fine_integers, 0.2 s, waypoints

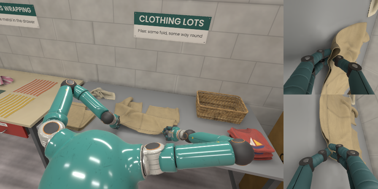R 476 -268 39, 58 56 -58, 71 0 70, 0, tips 0 -6 146, 12 2 147, -12 5 147. L 480 67 40, 67 0 -74, 74 0 67, 0, tips 0 7 147, 12 -6 148, -12 -5 148. Base. Camera -359 -259 828, 84 17 -52, 22 -97 4
47605,-26835,3882,16491,21210,13617,0,0,-648,14564,1152,220,14652,-1152,503,14671,47960,6691,4008,17968,17897,6876,0,0,720,14693,1151,-648,14803,-1152,-500,14772,0,0,0

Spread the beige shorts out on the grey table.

47470,-26848,3843,16465,21260,13700,0,0,2014,12891,1152,-1970,13423,-1152,-1530,13548,47959,6692,4030,17965,17895,6874,0,0,-2268,12845,1152,1742,13534,-1152,1833,13529,-3,17,0
